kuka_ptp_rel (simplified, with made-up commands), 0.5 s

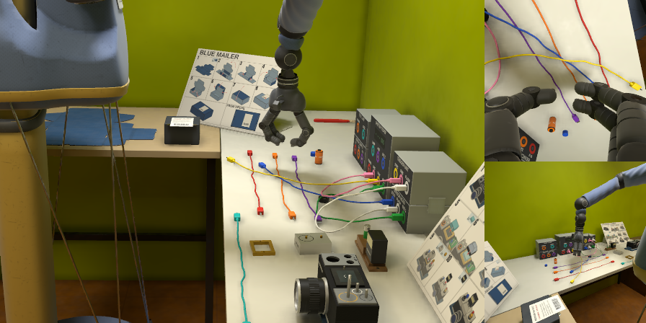R joints 99 34 -120 120 -60 -8 36, 630 -111 101, 5 8 -100, -73 69 2, 26, tips 0 -25 159, 15 23 160, -15 23 160. Torso joints 798. Base. Camera 90 -1874 640, 21 93 -31, 98 -22 3

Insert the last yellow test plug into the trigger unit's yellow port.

PTP_REL {A1 -0.21, A2 -7.61, A3 0.57, A4 4.49, A5 0.84, A6 -1.08, A7 -16.93}
GRIP(26.3)
SET_torso({t1 1.1})
